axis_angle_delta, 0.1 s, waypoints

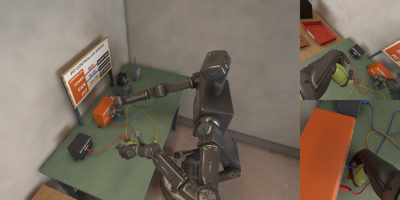R 673 -67 845, 50 32 -81, -28 -82 -50, 0, tips 13 36 105, 19 56 108, 7 45 62, -10 43 56, -22 41 50. L 475 281 1081, 46 -75 -48, -74 -62 25, 12, tips 17 -28 106, 17 -66 108, 6 -44 74, -10 -40 66, -22 -39 59. Base. Camera 236 816 1963, 12 -70 -70, -98 -18 1

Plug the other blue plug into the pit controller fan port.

right position: 1.0 -0.4 0.3; rotation: -0.34 -0.93 0.17 1.2; gripper: 0.0; thumb: 0.8 2.3 -1.4; index: 0.5 -2.3 -1.7; middle: 0.0 0.0 0.1; ring: 0.0 0.0 0.1; little: 0.0 0.0 0.0
left position: 0.2 -0.1 -0.1; rotation: 0.45 0.28 0.85 0.9; thumb: 0.0 0.0 0.1; index: 0.0 0.0 0.0; middle: 0.0 0.0 0.0; ring: 0.0 0.0 0.0; little: 0.0 0.0 0.0
base: 0.0 0.0 0.0
